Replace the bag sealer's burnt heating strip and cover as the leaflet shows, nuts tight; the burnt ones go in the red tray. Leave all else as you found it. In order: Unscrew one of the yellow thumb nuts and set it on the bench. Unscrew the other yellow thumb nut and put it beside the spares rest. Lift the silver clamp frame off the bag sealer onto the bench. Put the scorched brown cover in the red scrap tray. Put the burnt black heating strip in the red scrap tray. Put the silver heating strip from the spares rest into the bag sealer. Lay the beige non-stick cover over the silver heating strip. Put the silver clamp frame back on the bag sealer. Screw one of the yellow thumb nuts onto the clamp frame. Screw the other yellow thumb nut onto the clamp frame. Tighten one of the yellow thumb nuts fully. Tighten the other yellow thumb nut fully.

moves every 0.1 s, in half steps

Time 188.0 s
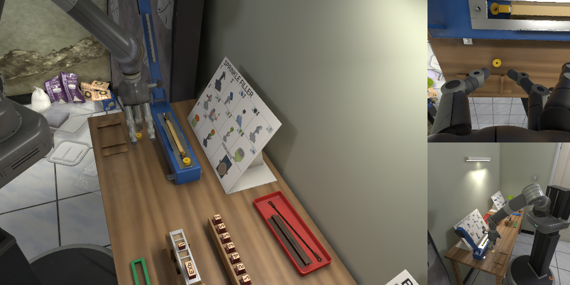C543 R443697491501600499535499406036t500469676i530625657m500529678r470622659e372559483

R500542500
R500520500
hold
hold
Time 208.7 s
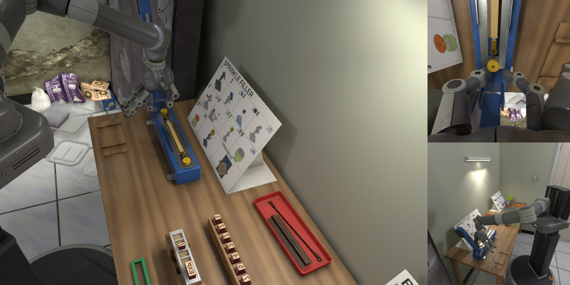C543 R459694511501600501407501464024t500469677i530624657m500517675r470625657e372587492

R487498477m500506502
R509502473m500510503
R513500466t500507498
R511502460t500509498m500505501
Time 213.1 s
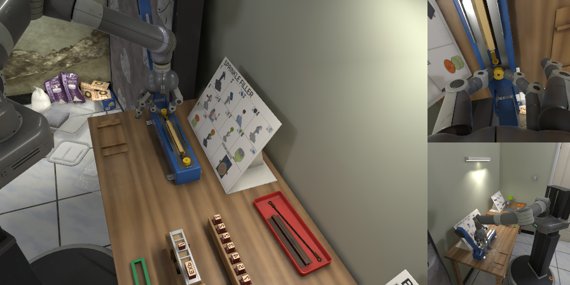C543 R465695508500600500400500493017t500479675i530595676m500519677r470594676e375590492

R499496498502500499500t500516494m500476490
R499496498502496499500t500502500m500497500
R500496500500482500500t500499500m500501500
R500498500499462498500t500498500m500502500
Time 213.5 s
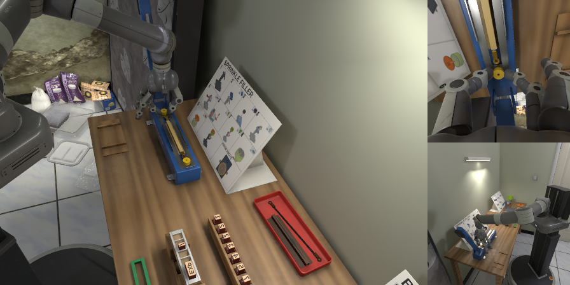C543 R465694508500600500402500482022t500476676i530595676m500521678r470594676e375589492

R499500498499434498500t500498499m500502499
R499500498500410500500
R500498500500398500500t500499499e517462494
R500498500500400500500
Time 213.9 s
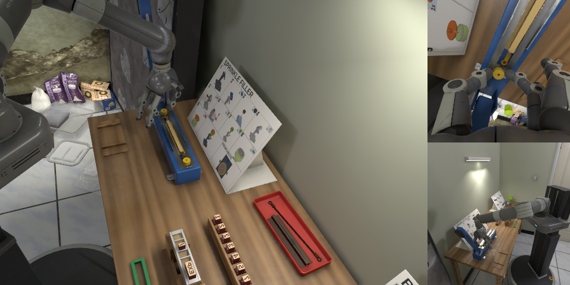C543 R466694508500600500436500423025t500475675i530595676m500523677r470594676e378582491

R499500498500432500500
R500500500500474500500
Ri500509496m500501500r500509496
hold
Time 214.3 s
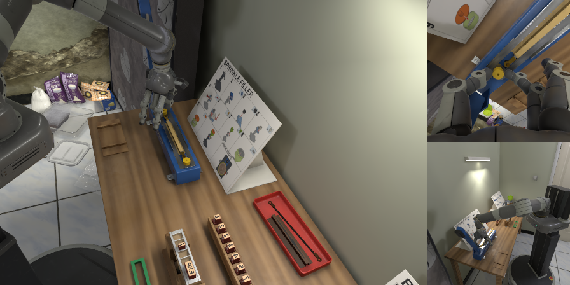C543 R465694508500600500453500412025t500474674i530599675m500523677r470598675e380578490

hold
hold
hold
R502502499
hold
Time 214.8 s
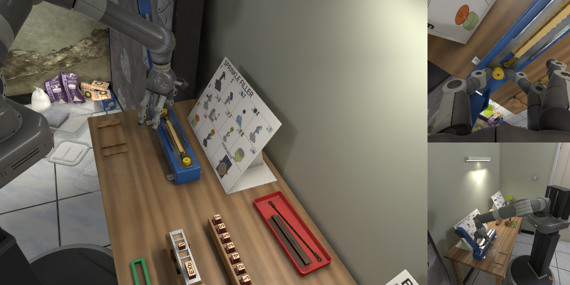C543 R466695508500600500453500412026t500474674i530603672m500523677r470603673e380578490

hold
hold
R499498498500502500500t500504501i500521484m500496501r500522484
R499498498500504500500t500500501i500521485m500499500
R500500500500504500500t500509498i500514490m500485495r500514490
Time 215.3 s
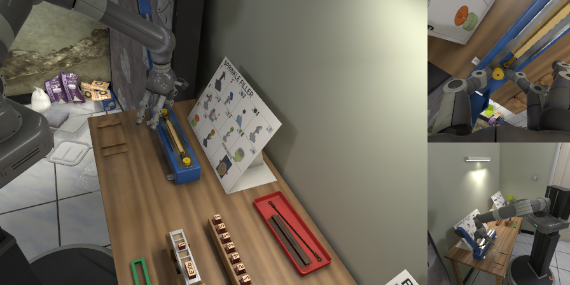C543 R466695508500600500451500413023t500475675i530617663m500522677r470618663e380578490

R500500500500504500500t500519492i500497502m500471486r500497502
R500500500500504500500t500527487m500461478
R500500500500506500500i500492506m500463479r500492506
R500498500500510500500t500528487i500492505m500461479r500492505
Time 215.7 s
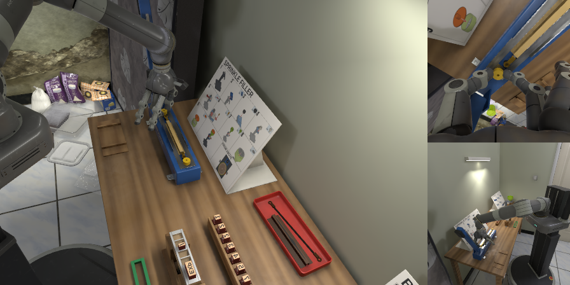C543 R466695508500600500448500415017t500477674i530615665m500518675r470615664e380579490

R500498500500516500500i500492505r500492505
R500498500500526500500i500492505r500492505
R500498500500532500500t500527488i500492505r500492505
R498498501500528500500i500492505r500492505
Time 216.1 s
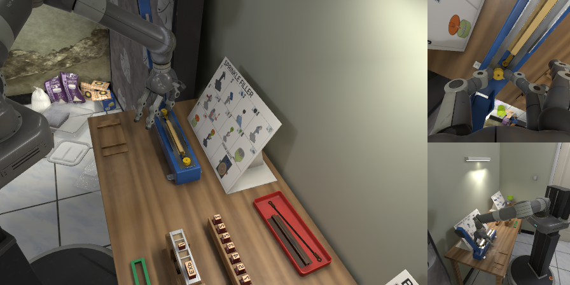C543 R466695508500600500434500425017t500478674i530606670m500518676r470606670e379581491

R498498501502524499500i500492504r500492504
R498498501502520499500i500491504r500491504
R498498501500518500500
R498498501500520500500
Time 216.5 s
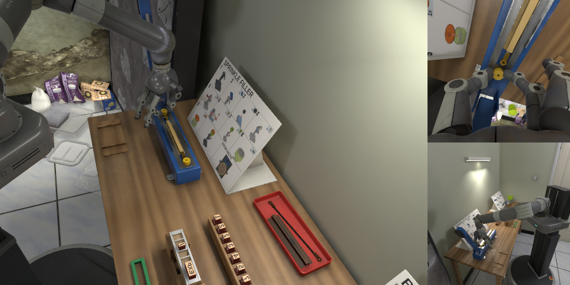C543 R466695508500600500423500436017t500478674i530596675m500518676r470596675e378583491

R498498501500522500500
R498498501500534500500
R498498501500546500500
R499498503502540499500
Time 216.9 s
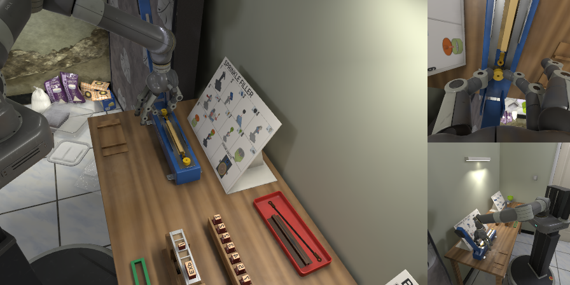C543 R466695507500600500410500457016t500478674i530595676m500518676r470595676e377585492

R498500505502528499500
R498500505501520502500e494516502
R498498507501518502500
R498500507502520499500
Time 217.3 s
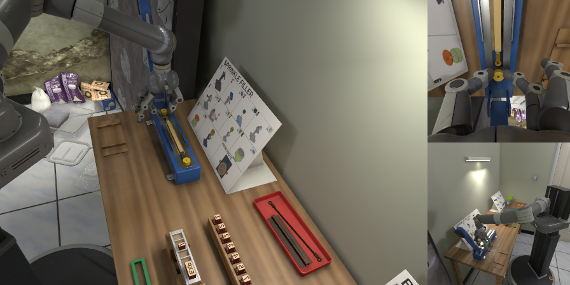C543 R466695507500600500404500472016t500479674i530595676m500518676r470595676e376588492

R496500508502520499500
R496498508500516500500
R498500507500514500500
R498500507502512499500
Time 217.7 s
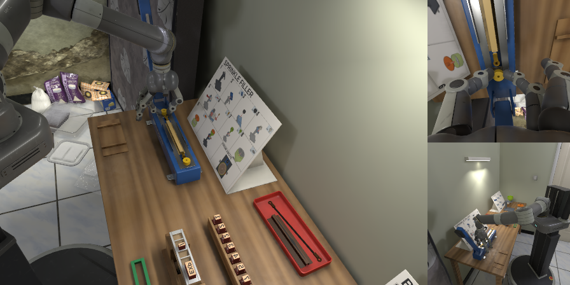C543 R466695507500600500401500484016t500479674i530595676m500518676r470595676e375590492

R498498507502512499500m500460477
R498500507502512499500
R499500509502512499500
hold
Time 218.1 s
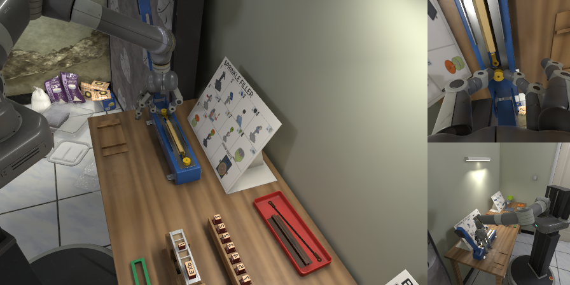C543 R465695507501600500400501492016t500479674i530595676m500518676r470595676e374591492

hold
R500500500500500500500
hold
hold
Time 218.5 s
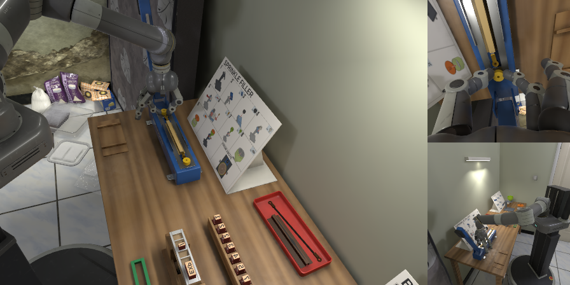C543 R466695507500600500400500491016t500479674i530595676m500518676r470595676e374590492

hold
R500500500500500500500
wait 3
Rt500524489m500462479
R499500504500504500500t500512496m500480492
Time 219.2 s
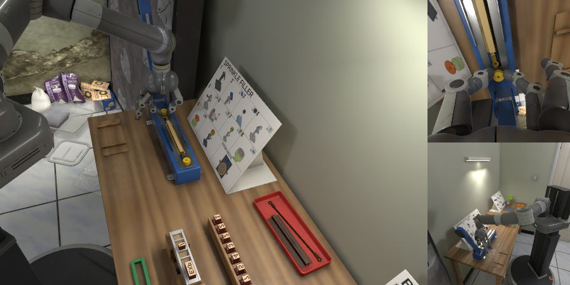C543 R466695507500600500400500491016t500479674i530595676m500518676r470595676e374590492

R499498509503506501500t500499500m500499500
R499498509t500498500m500501500
Rt500498500m500502500
Rt500498499m500502499
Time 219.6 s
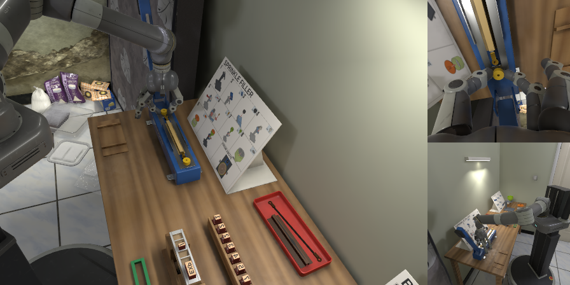C543 R465695508500600501400500493022t500476675i530595676m500521677r470595676e375590492

Rt500498500i500502499r500502499
R500500500m500502500
Rt500499500m500501500
Rt500498501i500512494m500502501r500512494
Ri500516491m500503501r500515492
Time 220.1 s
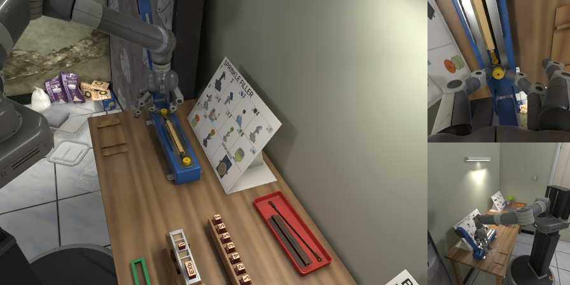C543 R465695508500600501400500493026t500474675i530598674m500523676r470598674e374590492

R500492500t500497501i500521488m500504501r500521487
R500476500t500497501i500518488m500503501r500517488
R504458488500494500500i500512491m500502501r500513490
R513444466500484500500i500506494
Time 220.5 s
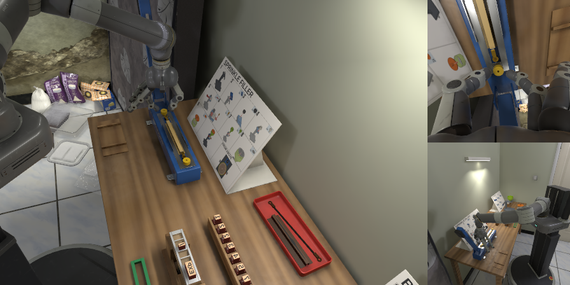C543 R466690507500600501400500491032t500471676i530620661m500527678r470620661e374586492

R525452440500472500500i500505496m500501500r500504497
R537476414498458501500i500503497r500503498
R542494398498450501500
R542498393500448500500i500505496
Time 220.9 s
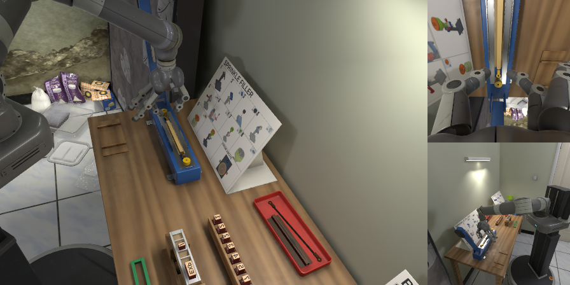C543 R473683490500600501407500463033t500471676i530619662m500527678r470625657e382575489

R542498393499448498500i500503497
R542498393497448499500
R542498393498448501500i500505496e573466478
R542498393500448500500i500503497
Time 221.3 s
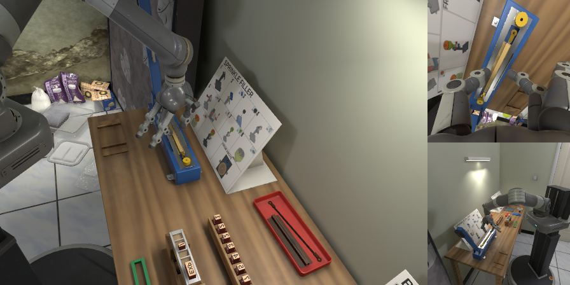C543 R482683466500600501430500429033t500471676i530619662m500527678r470625657e398565484

R543500395500448500500i500503497
R542502398499448498500i500505496
R532520418497460499500i500503497
R518546455498478501500i500503497
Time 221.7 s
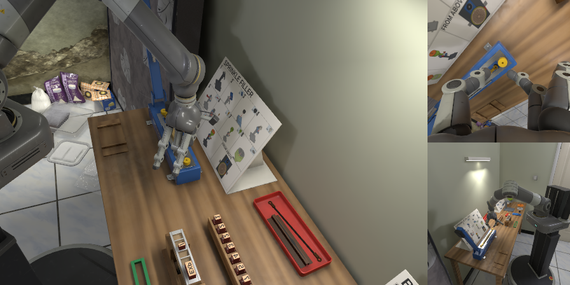C543 R490685444500600501460501408033t500471676i530620661m500527678r470625657e415559476

R507554485500492500500i500505496
R501546497499498498500i500505496
R498528501i500505496
R498512501i500505496
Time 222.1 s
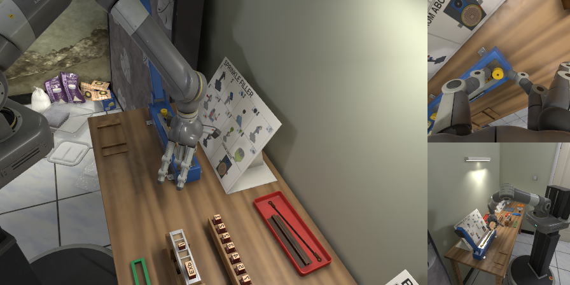C543 R491694442500600501464500407033t500471676i530622659m500527678r470625657e421565477

hold
hold
Ri500502498
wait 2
Ri500503497
hold
R498500501
hold
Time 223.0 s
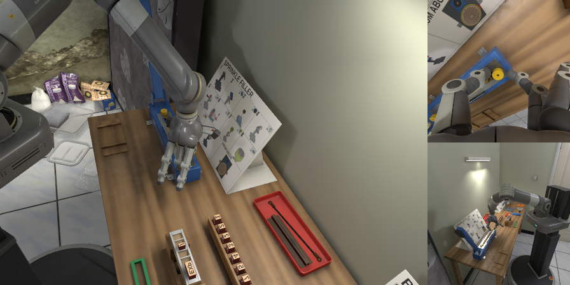C543 R490695442500600500464501407033t500471676i530623659m500527678r470625657e420565477

hold
hold
R498500501498502501500t500509500i500502498m500492500
R498498501498504501500t500511500m500489500
R500498500500504500500m500489500
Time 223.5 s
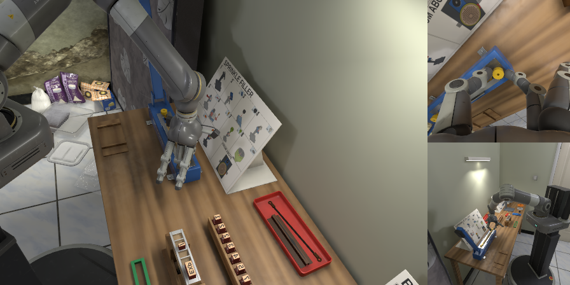C543 R490695442500600500462500407021t500476677i530622660m500521678r470625657e420566477

R500500500500504500500t500506498i500501499m500492497r500497502
R499500498500506500500t500516492i500499501m500477488r500494505
R499500498500506500500t500526486i500495504m500462478r500493506
R499500498500510500500t500528485i500493506m500461477r500492506
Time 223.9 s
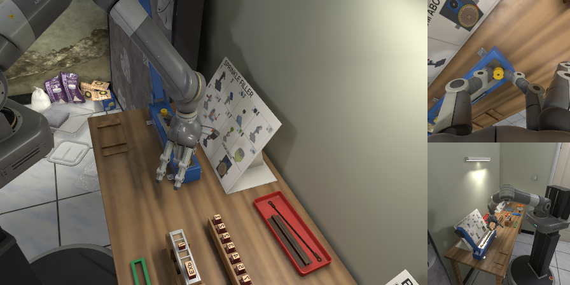C543 R490695442500600500458500409017t500478675i530618663m500518676r470619662e419566478

R499498498500516500500t500531485i500491507m500459477r500492506
R499498498500526500500t500530486i500492506r500492506
R499498498500534500500i500494504r500492505
R499498498500544500500r500492505e490522512
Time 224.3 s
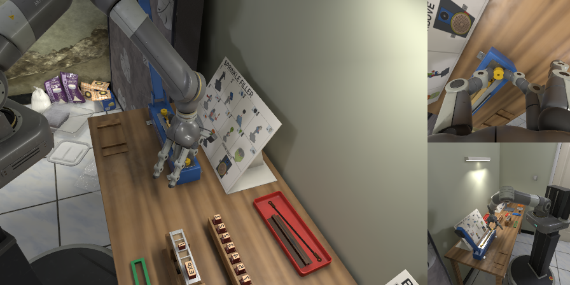C543 R490695443500600500439500420017t500478675i530609669m500518676r470609669e419568479

R499498498500552500500i500498501r500492505
R499498498500556500500i500496502r500492505
R499498498500556500500i500495503r500492505
R499498498500554500500i500494503r500493504
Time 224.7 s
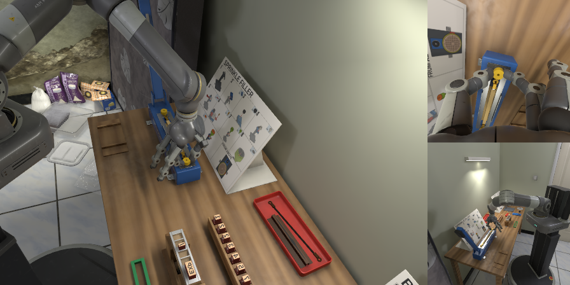C543 R490695443500600500412500452017t500478675i530605672m500518676r470600674e416574482

R499498498500554500500i500494503
R497498499500556500500
R497498499500556500500i500495502r500499500
R497498499500556500500
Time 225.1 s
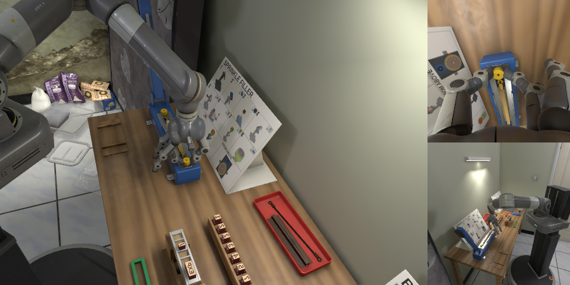C543 R490695443500600500400500491017t500478675i530599675m500518676r470597676e414578484

R497498499500554500500i500496502r500499500
R497498499500542500500i500497501r500498501e487524511
R497498499500528500500
R497498499500514500500
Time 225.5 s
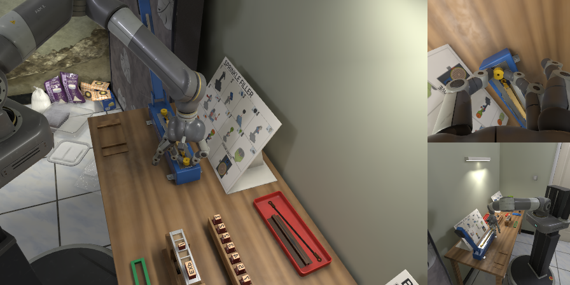C543 R490695443500600500402500518017t500478675i530595676m500518676r470595676e413583486

R497498499500506500500
hold
hold
R500500500500500500500
hold
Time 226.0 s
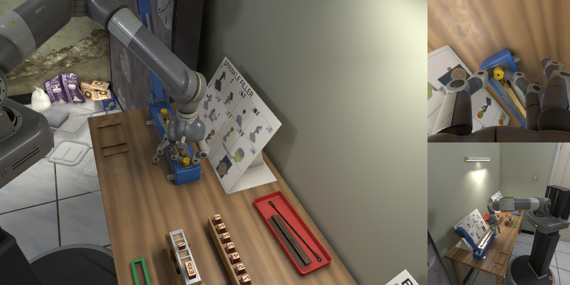C543 R490695443500600500402500519017t500478675i530595676m500519676r470595677e413583486

hold
hold
R498498501500500500500t500526489m500464482
R497498499500494500500t500511496m500484494
R497498499500480500500t500499500m500500501
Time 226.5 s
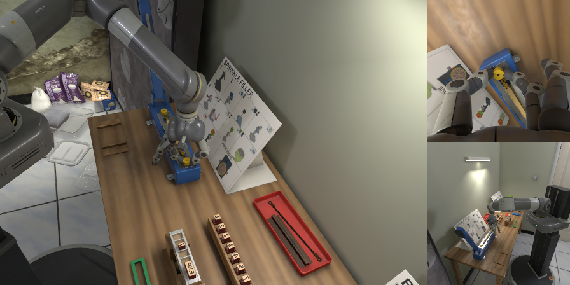C543 R490695443499600500401500517018t500478675i530595676m500519677r470595677e413583486

R497498499500464500500t500498500m500502500
R499498498500436500500t500498500m500503500
R500500500500410500500t500498499m500503499
R500500500502398499500t500499499
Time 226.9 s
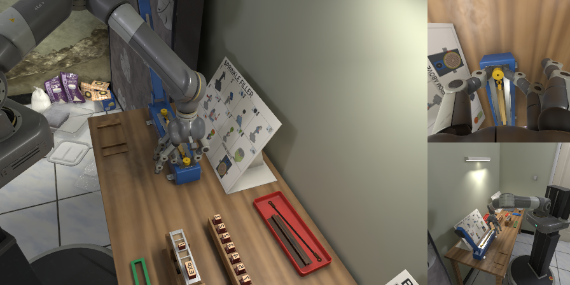C543 R490695442500600500405499470024t500474676i530595676m500521677r470595677e415577483

R500498500500396500500
R501498497500394500500e517464481
R502500499500400500500
R500500500500436500500i500512494m500501501r500512493
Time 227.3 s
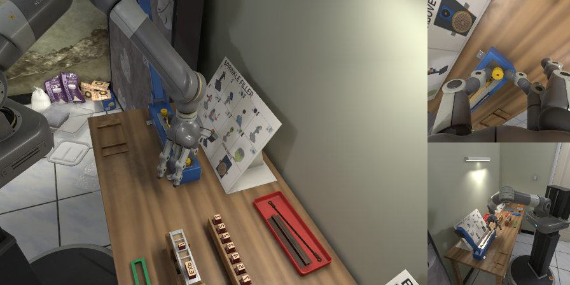C543 R490695442500600500455500411026t500473675i530595676m500523677r470595677e419568479

Rt500500501
R500498500500498500500t500499501i500516491m500502501r500517490
Ri500512493
Rt500502501i500519487m500498501r500519487
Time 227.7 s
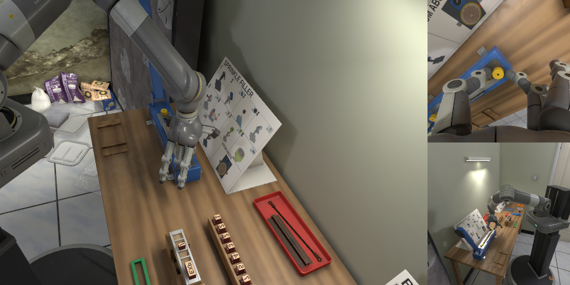C543 R490695442500600500464500407028t500473676i530610668m500524677r470611668e419567478

R500500500500502500500t500505500m500494500
R500500500500504500500m500496500
R500500500500504500500t500501500m500495500
R500500500500504500500t500504498i500501499m500494498
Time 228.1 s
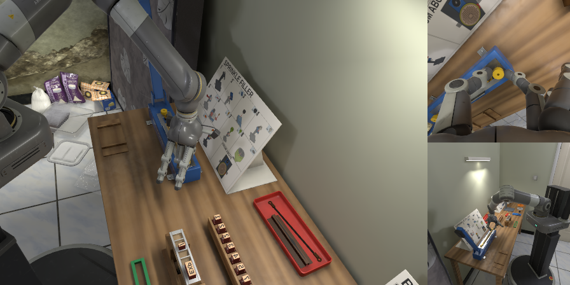C543 R490695442500600500462500407022t500475676i530624657m500521678r470623658e419567478

R499500498500506500500t500516494i500495504m500477490r500498501
R500500500500506500500t500527488i500493506m500462480r500495504
R500500500500510500500t500531485i500492506m500458475r500492507
R500498500500516500500i500492506m500458476r500493505
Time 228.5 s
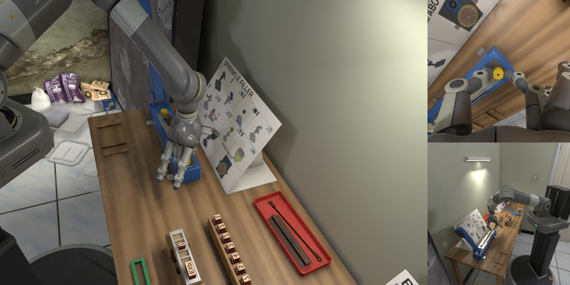C543 R490695442500600500457500410018t500477675i530618662m500519677r470616665e419568479

R499498498500524500500i500492506r500494504
R499498498500532500500t500529486i500492505r500495503
R499498498500544500500i500492505r500492505
R500498500500552500500i500492505r500492505
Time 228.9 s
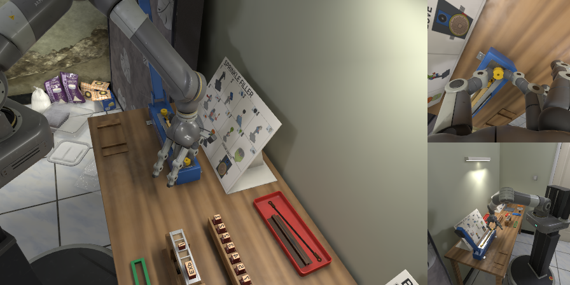C543 R490695442499600500436499423017t500477675i530609669m500518677r470609669e418570480

R500498500500554500500i500492505r500492505
R500498500499554498500i500492505
R500498500501554497500i500491504
R498498501502554499500
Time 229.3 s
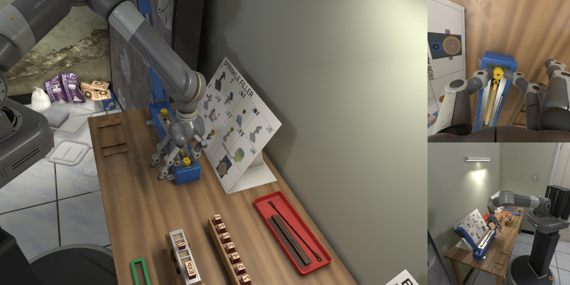C543 R490695442500600500410500455017t500478675i530600674m500518677r470601674e415575483

R498498501500556500500i500495502r500499500
R500498500500556500500
R500498500500554500500
R500498500500552500500r500497501e487528511
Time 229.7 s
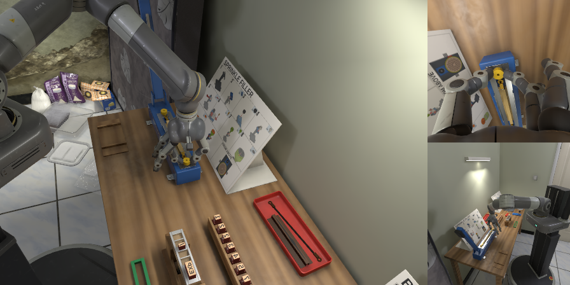C543 R490695443500600500400500496017t500478675i530595676m500518677r470600674e414580485

R498498501500542500500
R498498501500530500500r500496502
R500498500500516500500
hold
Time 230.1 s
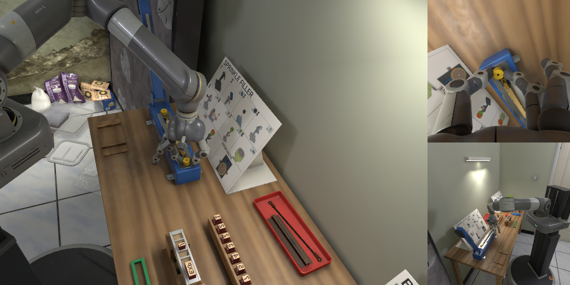C543 R490695443499600500402499519017t500478675i530595676m500518677r470596676e412583486

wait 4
R499496498
hold
hold
Rt500517494m500475489r500499500
R497496499502496499500t500502499m500497499r500499500
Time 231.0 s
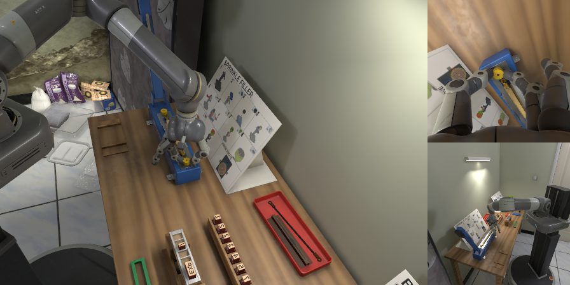C543 R490695443499600500402499518017t500478675i530595676m500518677r470595676e412583486

R497496499502482499500t500499500m500501500r500501500
R499498498500464500500t500498500m500502500r500501500
R499498498499434498500t500497500m500503500
R500498500500408500500
